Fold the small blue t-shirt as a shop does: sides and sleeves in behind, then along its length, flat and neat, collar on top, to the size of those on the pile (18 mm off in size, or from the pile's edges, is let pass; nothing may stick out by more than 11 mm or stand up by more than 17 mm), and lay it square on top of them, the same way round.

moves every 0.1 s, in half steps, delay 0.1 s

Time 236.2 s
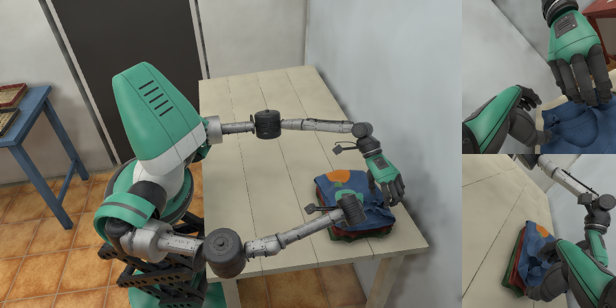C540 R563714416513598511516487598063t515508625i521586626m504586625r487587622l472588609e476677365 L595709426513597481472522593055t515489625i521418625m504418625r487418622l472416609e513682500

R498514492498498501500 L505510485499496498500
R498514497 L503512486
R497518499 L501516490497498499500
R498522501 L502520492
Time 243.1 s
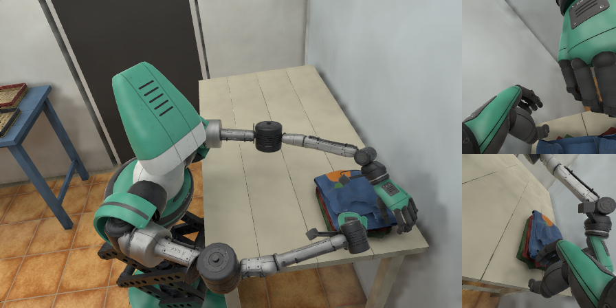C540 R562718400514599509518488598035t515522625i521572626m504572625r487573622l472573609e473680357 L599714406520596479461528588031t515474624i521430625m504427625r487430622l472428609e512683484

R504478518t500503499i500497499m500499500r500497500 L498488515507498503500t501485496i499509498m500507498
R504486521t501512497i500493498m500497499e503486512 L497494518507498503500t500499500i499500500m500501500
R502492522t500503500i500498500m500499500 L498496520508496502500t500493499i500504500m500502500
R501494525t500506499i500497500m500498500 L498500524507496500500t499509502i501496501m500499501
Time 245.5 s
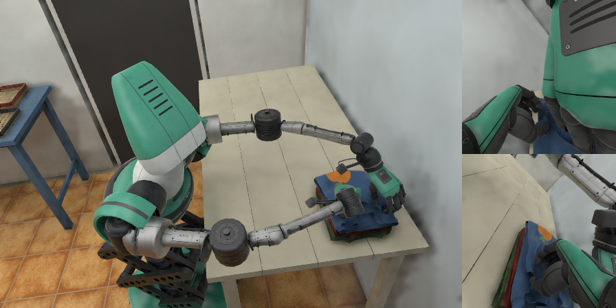C540 R566719427514598510516487598029t515525624i521569625m504569626r487570622l472572609e479680374 L598718427514599504451504587029t515475624i521431625m504431625r487430622l472428609e513679495

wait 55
R500502500 L501502502
R500504500497500499500 L501504502501502502500
R501506502 L499508503
R499508503496500500500 L499508503498504501500
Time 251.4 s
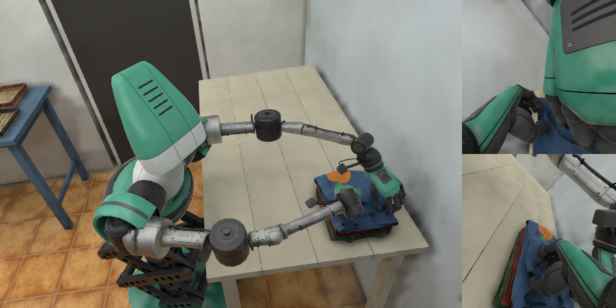C540 R566720426514599509516488598029t515525624i521569625m504569626r487570622l472572609e479680374 L598719427513599504451503587029t515475624i521431625m504431625r487430622l472428609e513679495

R498510501 L502508503
R500508500 L502508503498502501500
R500506500498500501500 L501508502501502502500
R500504500 L501506502
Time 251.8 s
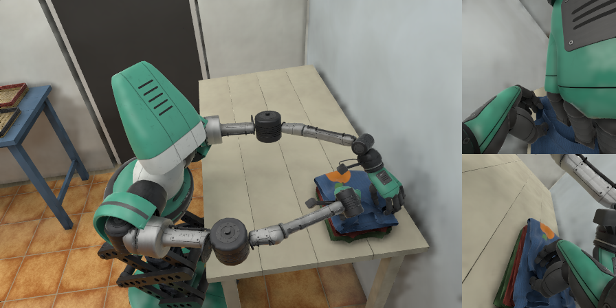C540 R566722426514599508516490598029t515525624i521569625m504569626r487570622l472572609e479681375 L598721428513599503453504588029t515475624i521431625m504431625r487430622l472428609e513681494

L499502503500502500500
R500500500 L499500503
hold
R498500501
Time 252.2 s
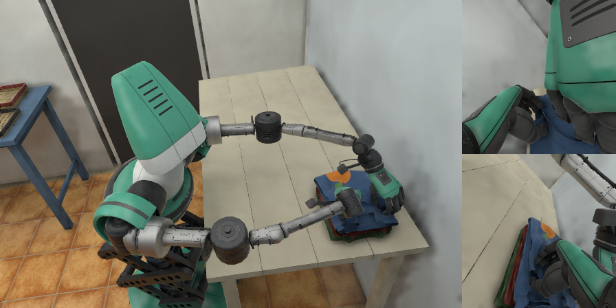C540 R566722427513599507516491598029t515525624i521569625m504569626r487570622l472572609e479681376 L598722428513599503454503589029t515475624i521431625m504431625r487430622l472428609e513681494

hold
hold
R499498498t500502500i500497500m500497500r500497500l500497500 L501498497t500498500i500502500m500502500r500503500l500503500
R500498496t500504500i500495500m500494500r500495500l500495500 L501498495t500496500i500504500m500505500r500505500l500505500
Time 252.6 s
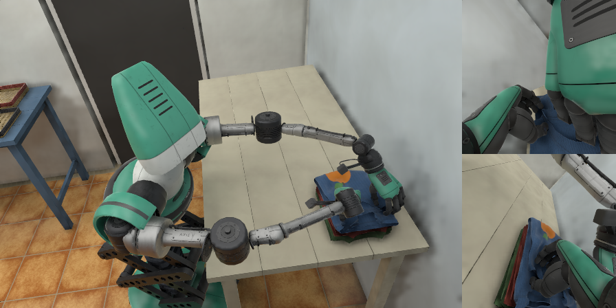C540 R566722427513599507516491598029t515525624i521569625m504569626r487570622l472572609e479681375 L598722428513599503454503589029t515475624i521431625m504431625r487431622l472429609e513681494

R499498494i500495500r500495500l500495500 L501498495t500496500r500505500l500505500
R499498494t500504500i500495500m500494500r500495500l500495500 L501498495t500496500i500504500m500505500r500506500l501505500
R499498494i500495500m500494500r500495500l500495500 L501498495t500497500i500504500m500505500r500506500l501505500
R499498494t500503501i500494500m500494500r500495500l500495500 L501498495t500497500i500504500m500505500r500506500l500505500
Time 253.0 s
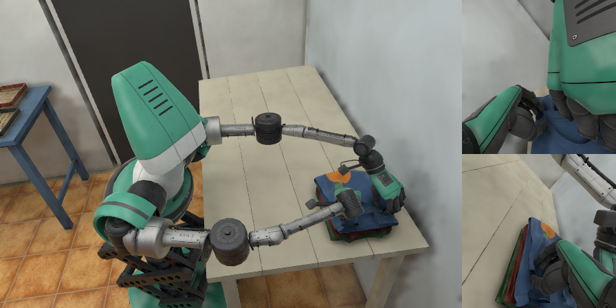C540 R566722425513599507516491598018t515529624i521563626m504562626r487563622l472565609e479681374 L599722427513599503454503589019t515470624i521436625m504437625r487437622l472435609e513681492

Rt500503501i500494500m500494500r500495500l500495500 L502498496t500497500i500504500m500505500r500506500l500505500
R499500498t500505500i500494500m500494500r500495500l500495500 Lt500496500i500504500m500505500r500506500l500505500
Rt500506500i500494500m500494500r500495500l500495500e500492496 Lt500496500i500504500m500505500r500506500l500505500
Rt500507499i500493499m500494499r500495500l500495500 Lt500496500i500504500m500505500r500506500l500505500
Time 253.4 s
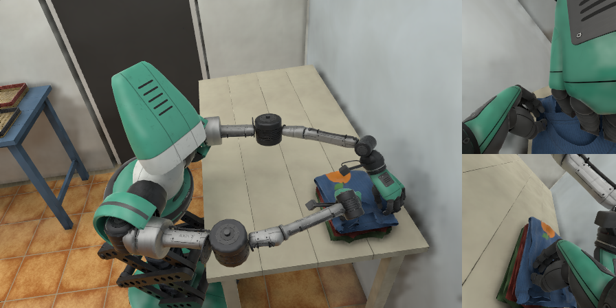C540 R565722425513599507516491598006t515534625i521556626m504554626r487557622l472559609e479681374 L599722426512599503454503589010t515467624i521441625m504443625r487445622l472442609e513681490

Rt500506500i500493499m500494500r500495500l501495500 Lt500496500i500504500m500505500r500506500l500505500
Rt500506500i500494499m500495500r500494500l501495500 Lt500496500i500505500m500505500r500505500l500505500
Rt500505500r500494500l500495500 Lt500496500i500505500m500505500l500505500
Rt500507499l500496500 Lt500495500i500505500m500505500l500504500
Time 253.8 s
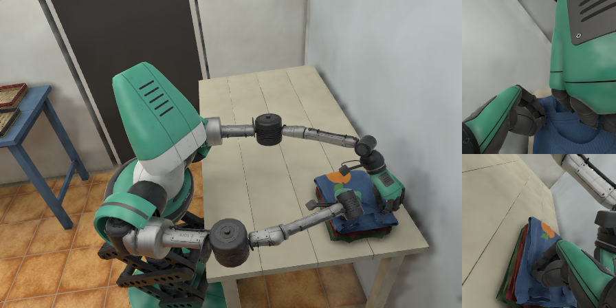C540 R565722425513599507516491598000t515540625i522550626m504548626r487549622l472552609e479680373 L599721427513599503454503589000t515462624i521446626m504450626r487452622l472449609e513681490

Rt500507499 Lt500495500i500505499
Rt501508497i499495498m501497498 Lt500495500i500506499
Rt502519492i498489496m501494497 Lt500494500
Rt504530485i497483492m501491495 Lt500493499
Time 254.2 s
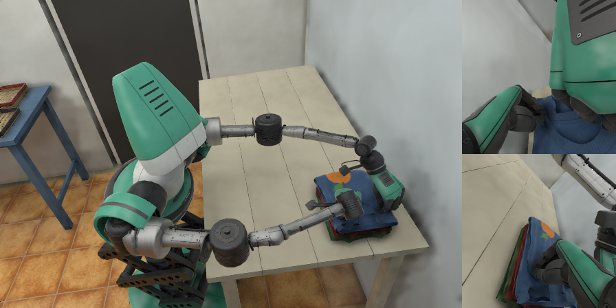C540 R566722425513599507516491598000t515542625i522550626m504548626r487547622l472549609e479680373 L599722427513599503454503589000t515459625i522450626m504452626r487453622l472451609e513681490

Rt504531484i498481491m501491494 Lt501487495i498506498m500504498
Lt503474489i497514494m501507496
Lt504465483i497520491m501510494
Rt505526486 Lt505467484
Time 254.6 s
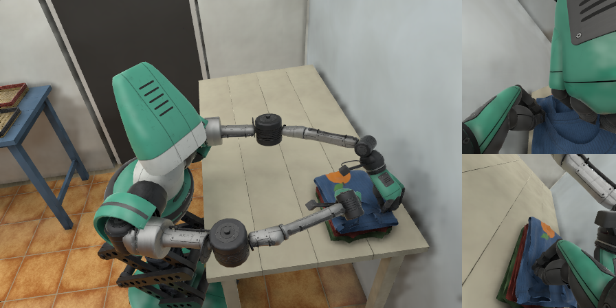C540 R566722425513599507516491598000t514547623i521551626m503547625r487547622l472549609e479680373 L599722427513599503454503589000t513457625i518449626m504452626r487453622l472451609e513681490

Ri498480491
hold
hold
hold
hold
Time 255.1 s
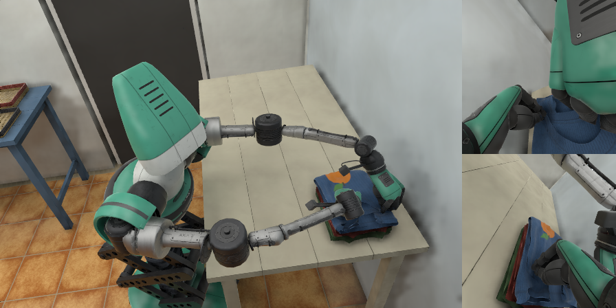C540 R566722425513599507516491598000t514547623i523550626m503547625r487547622l472549609e479680373 L599722427513599503454503589000t513453624i522450626m502453626r487453622l472451609e513681490

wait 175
L498494501
L498490501
L499486503
L499486505
L499490510498502501500
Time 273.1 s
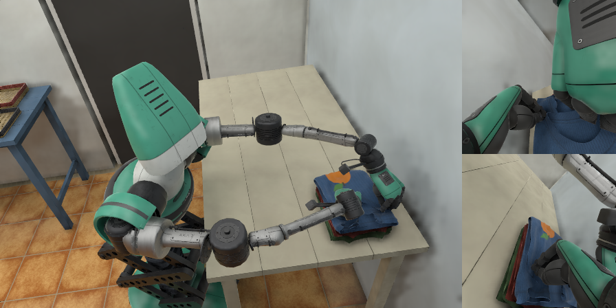C540 R566722425513599507516491598000t514547623i523550626m503547625r487547622l472549609e479680373 L599720427513599503454503589000t513453624i522450626m502453626r487453622l472451609e513680491

L498496513497502499500
L498500515497502499500
L498500515497502499500
L498500515496504500500
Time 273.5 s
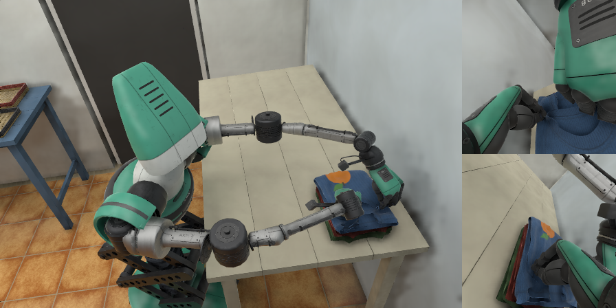C540 R566722425513599507516491598000t514547623i523550626m503547625r487547622l472549609e479680373 L599719429513599501455505589000t513453624i522450626m502453626r487453622l472451609e513680494

L498500513
L497500511498502501500
R500502500 L497502507498502501500
L499510505
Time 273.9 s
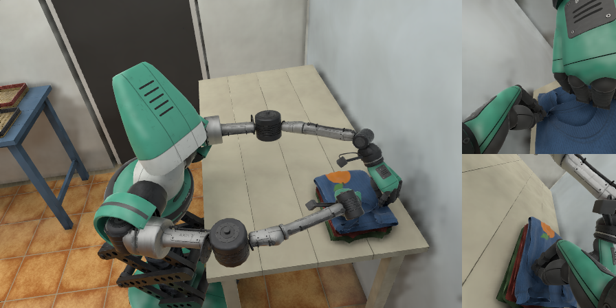C540 R566722425513599507516491598000t514547623i523550626m503547625r487547622l472549609e479680373 L599719432513599499457506590000t513453624i522450626m502453626r487453622l472451609e513681497

R498504501 L500516504
L499518503
R499502498 L498514501
hold
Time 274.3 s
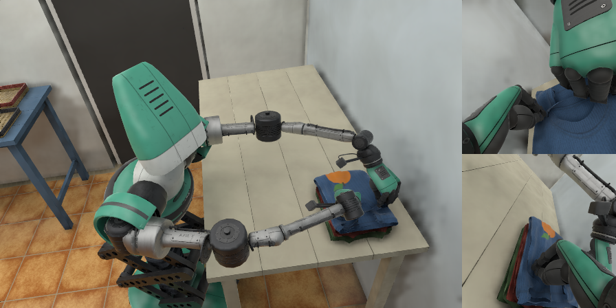C540 R565723425513599507516491598000t514547623i523550626m503547625r487547622l472549609e479680373 L599722433512599498457507590000t513453624i522450626m502453626r487453622l472451609e513683498

R501500497 L501502497
R500500496 L500500493
R500500496 L501500490
R500500496 L501498490
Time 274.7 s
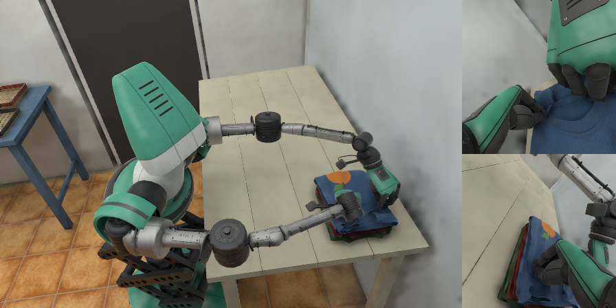C540 R566723424513599507516491598000t514547623i523550626m503547625r487547622l472549609e479680373 L599723432512599498457507590000t513453624i522450626m502453626r487453622l472451609e513684498

R500500496 L501498490
R500500496 L500498488
R500498496 L500500488
R500498496 L501500490
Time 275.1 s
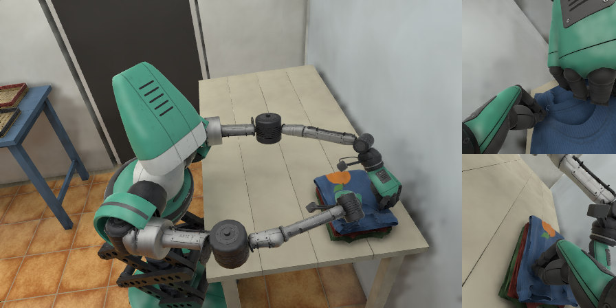C540 R566723423513599507516491598000t514548623i523550626m503547625r487547622l472549609e479680373 L599723430512599498457507590000t513453624i522450626m502453626r487453622l472451609e513683495

R500498493 L501498490
L501498490
R500500496 L499498491
R500500496 L500500493
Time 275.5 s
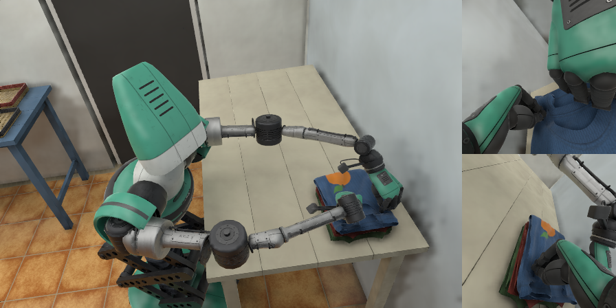C540 R566723422513599507516491598000t514548623i523550626m503547625r487547622l472549609e479680373 L599723428512599498457507590000t513453624i522450626m502453626r487453622l472451609e513683492

hold
L500498496
L499498498
hold
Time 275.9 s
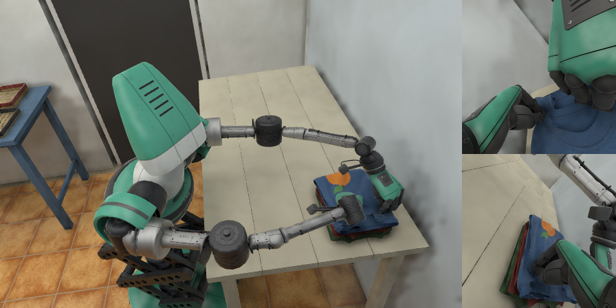C540 R566723422513599507516491598000t514548623i523550626m503547625r487547622l472549609e479680372 L599723427512599498457507590000t513453624i522450626m502453626r487453622l472451609e513683491

hold
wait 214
R499496498t505524487i497483492m501493496 L500496500t506472486i497517492m503508495l500499500
R499492498t503511494i498493497m500502499r500507501l499506501 L500492500t504487494i499507497m502500498r499493500l499494501
R499486498t502489501i500509500m500517503r499517501l498515501 L497486499t502511500i499491500m500486500r499485500l499483501
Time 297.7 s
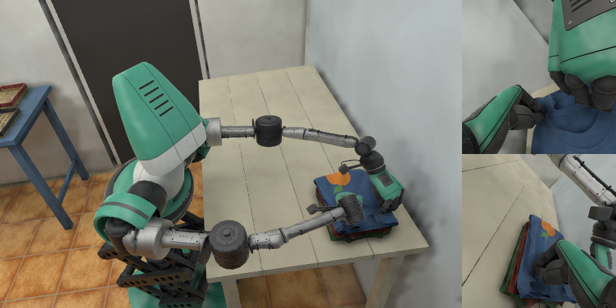C540 R566723422513599507516491598000t513548623i521551626m502547625r487547622l472549609e479680372 L599723427512599498457507590000t514453624i523450626m504452626r487453622l472450609e513683491

R500486500502500499500t503483502i501517500m500519501r500518500l500521500 L497484499t501518500i499486499m499479499r500483500l501482500
R502486499t501477502m501517500r501512499 L497486499t501521501i500485500m500482500r500483500l501484499
R502488499i499512500m501510499r501508499l501508499 L497488499t500516501i499487500r501491500e499488503
R502488499503500501500r500506500l501504499 L496488500r501495500
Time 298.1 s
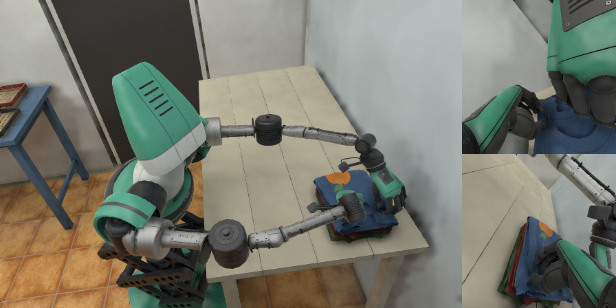C540 R566720421514599508516490598023t515529624i522567626m503566625r488566622l472570610e479679372 L599720426512599498457507590023t516471624i522434626m504432625r487433622l472430609e513682491

R502490499504500500500r500504500 L496488500502500499500m500499500
R501492497504498500500 L493494500l501499500
R504494495505498501500 L492494498502500499500
R505494497 L492494498
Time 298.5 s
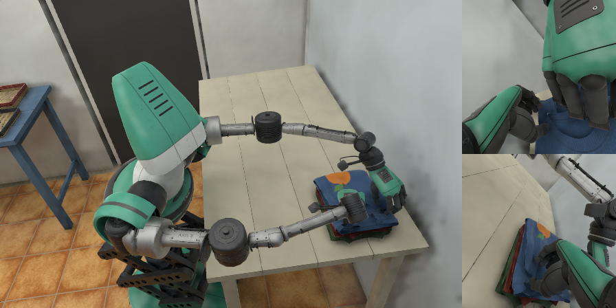C540 R566718421514598511515487598031t515524624i521570626m504570626r488571622l473573609e479679373 L598718426513599499457506590031t515476625i521430625m504430625r488430622l472428609e513680493

R505494497503500501500 L490494499502500499500
R505494497503498501500 L490494499
R503498498503498501500 L492496498
hold
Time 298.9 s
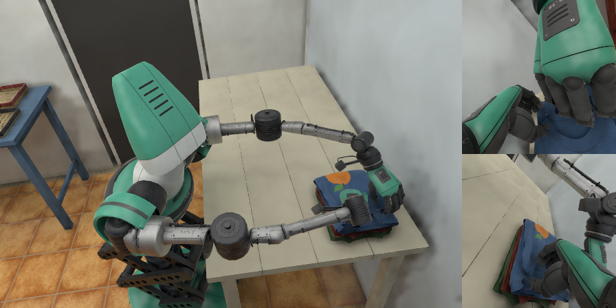C540 R568717420512598513515485598031t515524624i521570626m504570626r488571622l473573609e480679378 L596717426513599500457505590031t515476625i521430625m504430625r488430622l473427609e513680495

hold
hold
R499498503 L498498504
R499498505 L497498507503500501500
R500498512499502498500 L496500512
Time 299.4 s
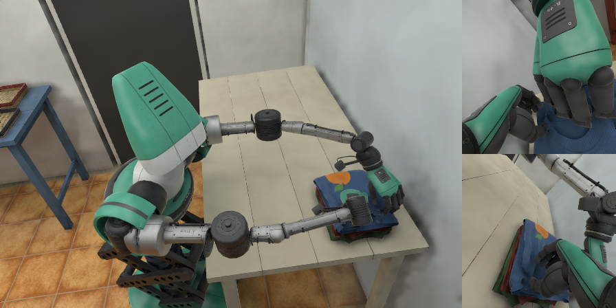C540 R568718421512598514514485598031t515524624i521570626m504570626r488571622l473573609e480679379 L596717426513599500457505590031t515476625i521430625m504430625r488430622l473427609e513680496

R498500515497502499500 L495500515504500502500
R496502516497502499500 L495500519
R497502518497502499500 L497500518502500503500
R499502514497504499500 L496502516502500503500
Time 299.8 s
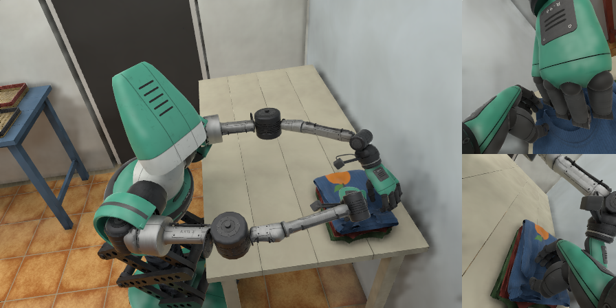C540 R568718423513598512515486598031t515524624i521570626m504570626r488571622l473573609e480679378 L595717429512599503457503590031t515476625i521430625m504430625r488430622l473427609e513679498

R498502513496502500500 L497502514505500504500
R498504508495502499500 L497502511
R498506508 L497502507504500502500
R499508503 L498506504
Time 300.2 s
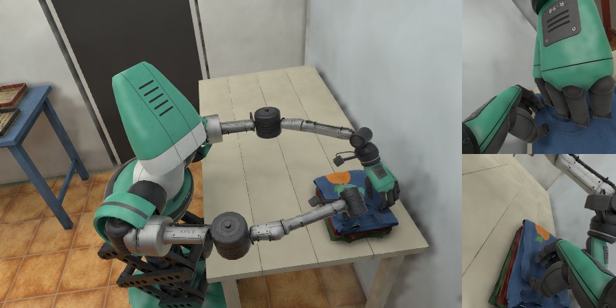C540 R567719426514599509517489598031t515524624i521570626m504570626r488571622l473573609e480679377 L594718432510599505457500590031t515476625i521430625m504430625r488430622l473427609e513679499

R500512500500502500500 L500510500
R500518500 L500516500
R500520500 L500520500
R500516500 L500518500
